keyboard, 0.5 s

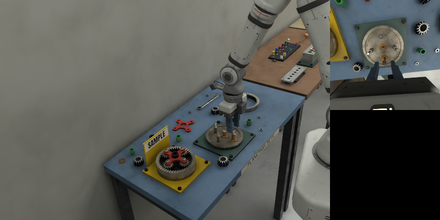R 178 732 978, 1 100 0, 68 0 73, 34. Base. Camera 814, -6 54 84, 99 11 0

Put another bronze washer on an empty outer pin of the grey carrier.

> d12 r6 w103 e3 z6
